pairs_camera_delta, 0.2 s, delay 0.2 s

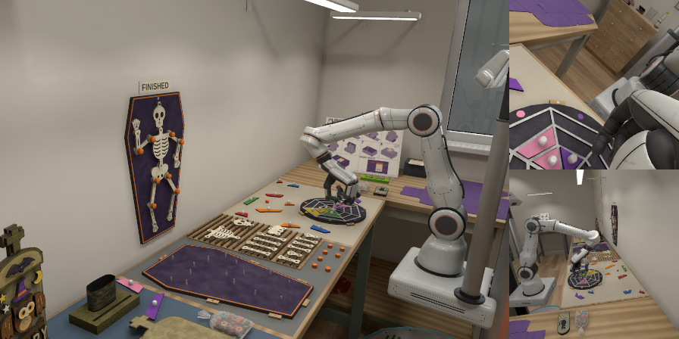R 343 140 1723, -6 96 28, 96 13 -25, 7, tips 25 46 154, 25 88 157, 9 61 104, -14 58 93, -30 57 83. Base. Camera 641, 5 -96 -28

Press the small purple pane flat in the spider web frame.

position x=+4 y=-1 z=+4 rotation rx=+0.4 ry=+1.8 rz=+0.0 grip=-1 thumb thumb_x=+0 thumb_y=+0 thumb_z=+0 index index_x=+0 index_y=+0 index_z=-1 middle middle_x=+0 middle_y=+0 middle_z=+0 ring ring_x=+0 ring_y=+0 ring_z=+0 little little_x=+1 little_y=-1 little_z=+1 | base forward=+0 left=+0 turn_left=+0.0
